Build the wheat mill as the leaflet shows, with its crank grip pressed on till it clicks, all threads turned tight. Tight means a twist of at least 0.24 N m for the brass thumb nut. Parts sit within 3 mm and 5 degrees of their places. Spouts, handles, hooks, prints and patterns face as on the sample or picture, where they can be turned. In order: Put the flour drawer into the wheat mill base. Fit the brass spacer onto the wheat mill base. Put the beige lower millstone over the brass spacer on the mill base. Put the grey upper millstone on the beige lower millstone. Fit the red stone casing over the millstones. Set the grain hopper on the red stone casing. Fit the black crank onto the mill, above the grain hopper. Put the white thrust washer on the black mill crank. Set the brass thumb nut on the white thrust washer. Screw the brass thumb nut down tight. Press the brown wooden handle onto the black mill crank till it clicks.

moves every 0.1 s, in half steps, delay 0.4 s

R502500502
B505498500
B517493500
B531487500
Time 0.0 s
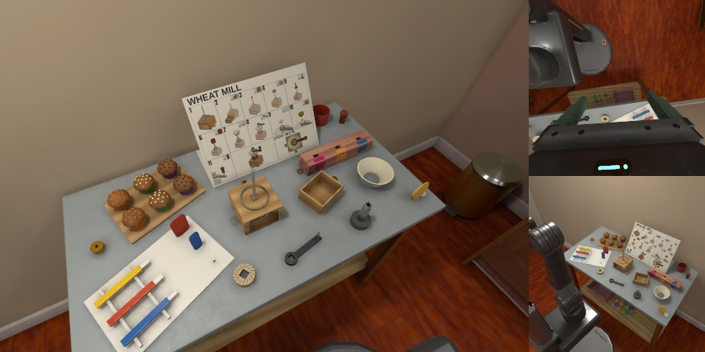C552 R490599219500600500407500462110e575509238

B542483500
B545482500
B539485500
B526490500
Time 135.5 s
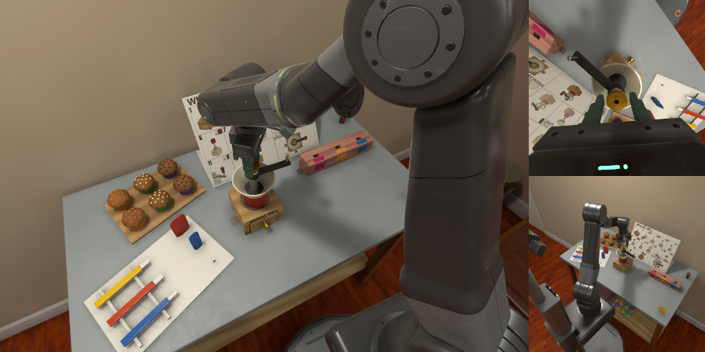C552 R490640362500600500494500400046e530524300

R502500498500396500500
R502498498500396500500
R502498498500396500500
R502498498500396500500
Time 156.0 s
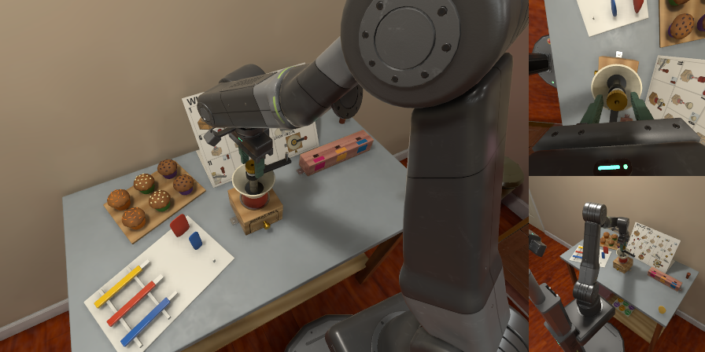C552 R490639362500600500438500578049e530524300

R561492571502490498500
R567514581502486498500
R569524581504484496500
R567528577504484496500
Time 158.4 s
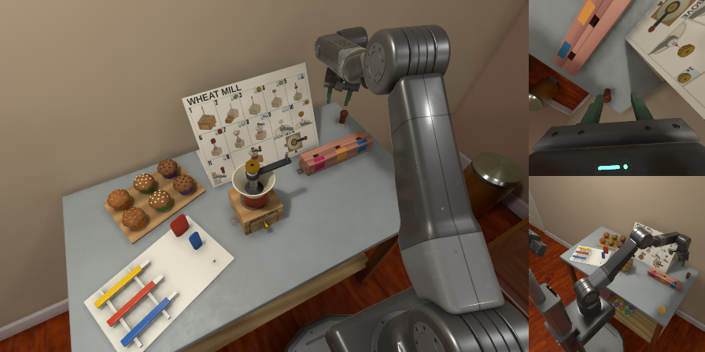C552 R565660455504598518403500523049e558572360

R504528508502500500500
R498516498
R500508496502500500500
hold
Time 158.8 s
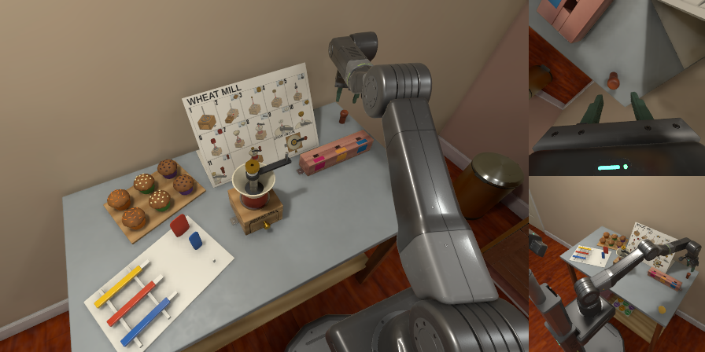C552 R575671468503598519401500516049e563592367

hold
R498498498
hold
hold
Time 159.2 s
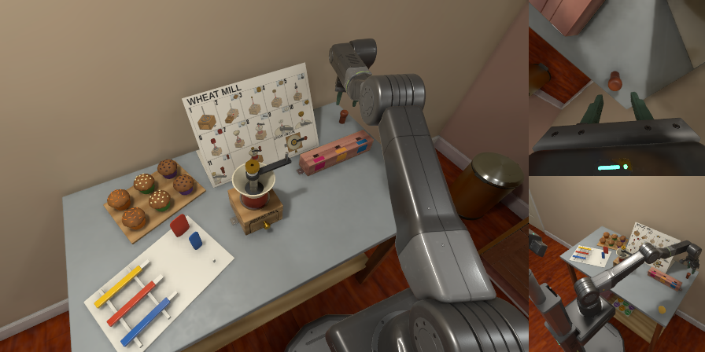C552 R575674468503598520401500516049e563593367

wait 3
R496496496
hold
hold
R500498496
hold
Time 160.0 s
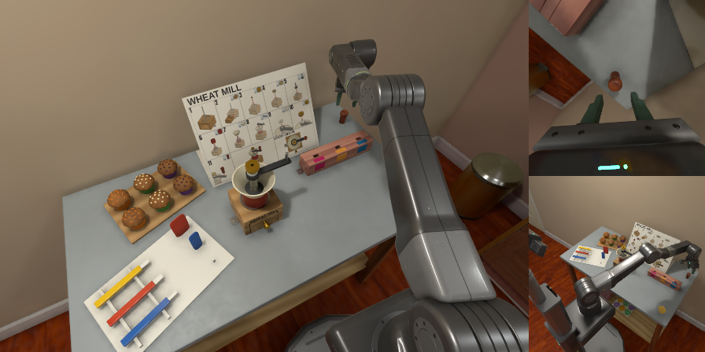C552 R575674468503598520401500516049e563593367

R498500496
R498510498
R498526498
R498546496
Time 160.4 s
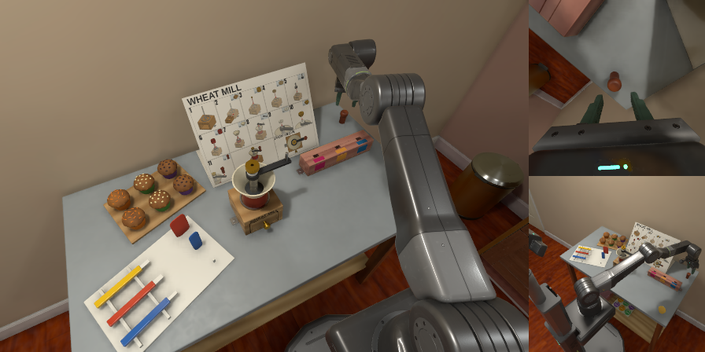C552 R575674468503598520401500516049e563592367

R498554496
R498546498
R500530498
R500512496
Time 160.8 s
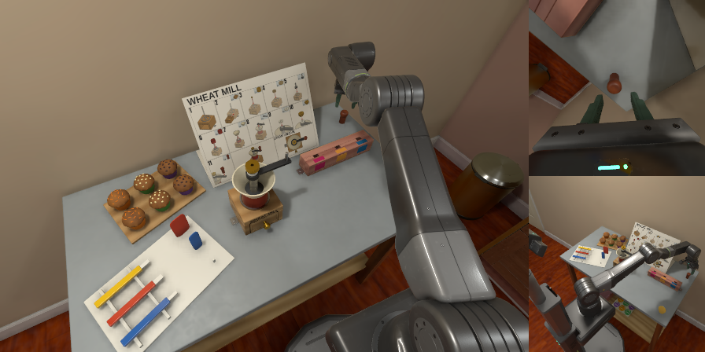C552 R575678468503598520401500516049e563596368

R500502496
hold
R498498498500502500460
R498498498500502500460
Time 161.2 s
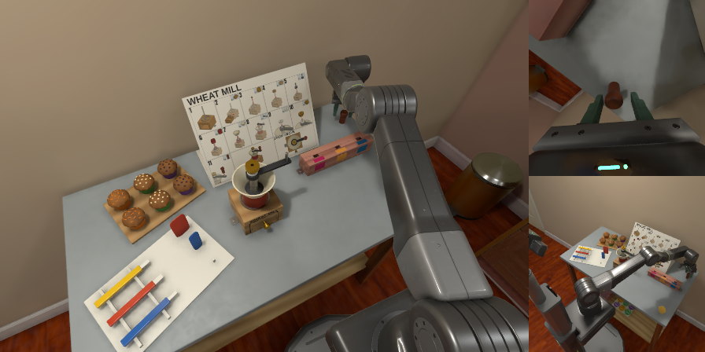C552 R574687468503598520401500516049e562600369

R500498498500500500460
R500496496
R500496496500500500465
hold
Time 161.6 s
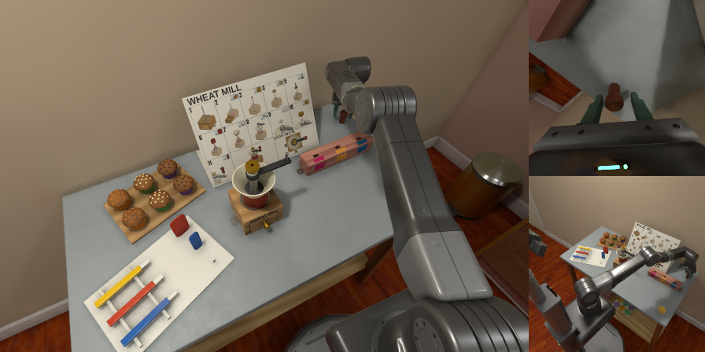C552 R574687468503598520401500517049e562601369

R498496498
R498484498
R498466496
R494442488502502498500
